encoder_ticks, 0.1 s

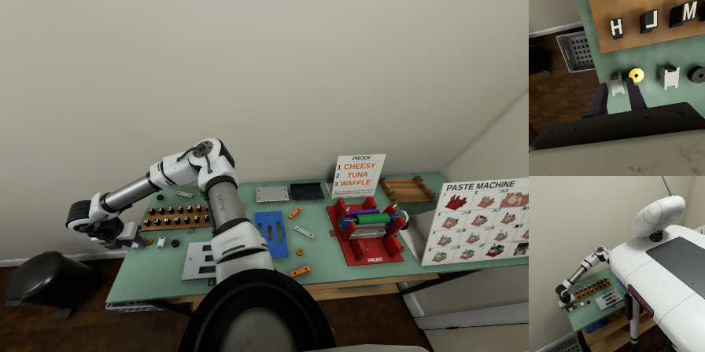R joints -10 94 -107 97 -94 73 106, 542 438 29, 9 1 -100, 5 -100 -1, 33. Torso joints 666. Base. Camera 250 -6 657, 68 -5 -73, -8 -100 0
1931,3116,826,3157,984,2882,3249,33,666,0,0,2048

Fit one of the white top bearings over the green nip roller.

1929,3110,820,3155,977,2876,3253,33,666,0,0,2048
